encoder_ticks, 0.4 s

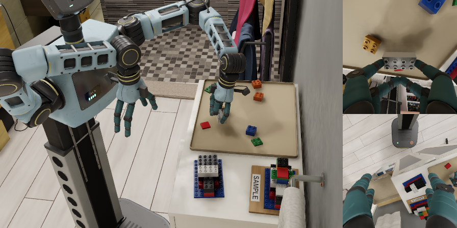R joints 157 28 -124 117 -36 76 153, 338 -84 285, 0 0 -100, 0 100 0, 112, tips 19 -66 131, 19 66 131, -19 66 131, -19 -66 131. L joints 99 65 -110 107 -75 81 -15, 407 261 65, -21 -16 -96, 58 -81 0, 56, tips 18 35 130, 19 -38 131, -19 -5 123, -19 6 124. Torso joints 797. Base. Camera 984 -759 1062, -47 61 -64, 83 55 -8
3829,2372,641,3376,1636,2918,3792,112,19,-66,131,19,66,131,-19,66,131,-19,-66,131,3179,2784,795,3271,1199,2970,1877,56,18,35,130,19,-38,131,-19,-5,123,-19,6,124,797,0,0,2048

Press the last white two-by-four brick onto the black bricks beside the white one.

3829,2372,641,3376,1636,2918,3791,112,19,-66,131,19,66,131,-19,66,131,-19,-66,131,3206,2685,840,3233,1230,3066,1718,41,19,0,118,19,15,106,-19,12,113,-19,-11,113,797,0,0,2048
